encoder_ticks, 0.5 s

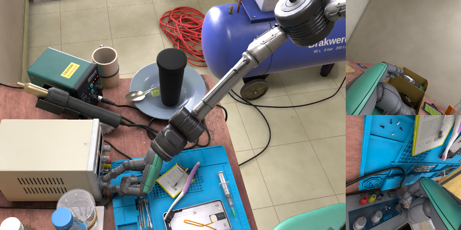R joints 2 53 -22 65 28 -1 -91, 494 -582 61, 76 -64 -14, 39 61 -69, 0, tips 9 37 123, 18 56 125, 6 45 63, -10 43 56, -22 42 51. L joints 6 26 -37 92 35 15 54, 502 21 209, 42 -89 -19, -86 -32 -41, 96, tips 15 12 123, 21 -106 124, 4 -106 125, -13 -107 122, -28 -104 102. Torso joints 373. Camera 700 -223 855, -45 -39 -80, -68 73 3
2075,2647,1796,2784,2367,2037,1010,0,9,37,123,18,56,125,6,45,63,-10,43,56,-22,42,51,2121,2348,1628,3093,2444,2222,2657,96,15,12,123,21,-106,124,4,-106,125,-13,-107,122,-28,-104,102,373

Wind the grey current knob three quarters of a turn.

2080,2649,1788,2782,2373,2043,1015,2,9,33,123,18,58,124,6,45,63,-10,44,56,-21,42,51,2121,2348,1628,3092,2445,2222,2657,96,15,12,123,21,-106,124,4,-106,125,-13,-107,122,-28,-104,102,373
